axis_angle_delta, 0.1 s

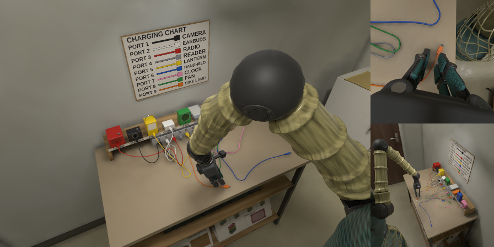R 488 -364 43, -34 -10 -93, -30 95 1, 22. Base. Camera 477 211 852, 18 -74 -64, -98 -19 -5

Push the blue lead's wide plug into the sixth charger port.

position: -0.2 -2.5 2.8; rotation: 0.17 -0.34 0.92 5.4
base: 0.0 0.0 0.0
